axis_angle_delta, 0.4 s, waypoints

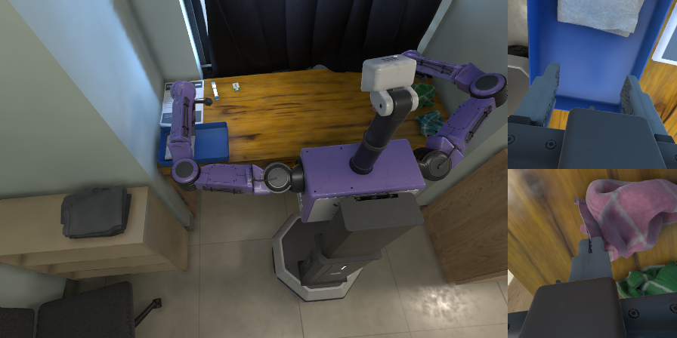R 542 -350 113, -1 -1 -100, 98 -18 -1, 2. L 442 565 161, 0 6 -100, 100 0 0, 68. Base. Camera -342 318 1179, 47 0 -88, -8 -100 -4

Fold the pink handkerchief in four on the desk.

right position: 0.2 1.2 5.5; rotation: 0.54 -0.15 -0.83 0.5; gripper: 0.0
left position: 1.0 -3.3 1.3; rotation: 0.14 -0.06 -0.99 16.8; gripper: 6.0
base: 0.0 0.0 0.0
